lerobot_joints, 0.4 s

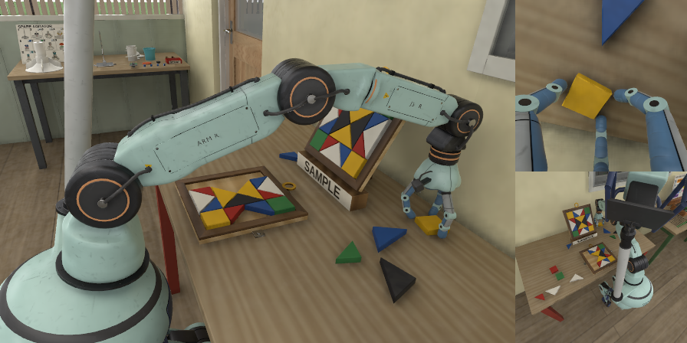R joints 10 49 46 2 73 -86, 640 -115 837, 0 0 -100, 24 97 0, 67, tips 0 -63 147, 27 15 146, -26 15 147. Torso joints 155. Base. Camera -18 -606 1323, 36 81 -47, 92 -39 2
{"j1.pos": 10.1, "j2.pos": 49.4, "j3.pos": 46.3, "j4.pos": 1.9, "j5.pos": 73.0, "j6.pos": -86.4, "grip.pos": 47, "thumb_x.pos": 0.0, "thumb_y.pos": -63.1, "thumb_z.pos": 146.7, "index_x.pos": 26.5, "index_y.pos": 15.1, "index_z.pos": 146.4, "middle_x.pos": -26.3, "middle_y.pos": 15.3, "middle_z.pos": 146.7, "t1.pos": 155.0, "forward.pos": 0.0, "left.pos": 0.0, "turn_left.pos": 0.0}

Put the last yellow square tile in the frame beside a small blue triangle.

{"j1.pos": 10.1, "j2.pos": 49.4, "j3.pos": 46.3, "j4.pos": 1.9, "j5.pos": 73.0, "j6.pos": -86.4, "grip.pos": 30, "thumb_x.pos": 0.0, "thumb_y.pos": -49.4, "thumb_z.pos": 147.5, "index_x.pos": 22.5, "index_y.pos": 12.5, "index_z.pos": 147.2, "middle_x.pos": -22.3, "middle_y.pos": 12.8, "middle_z.pos": 147.5, "t1.pos": 155.0, "forward.pos": 0.0, "left.pos": 0.1, "turn_left.pos": 0.0}
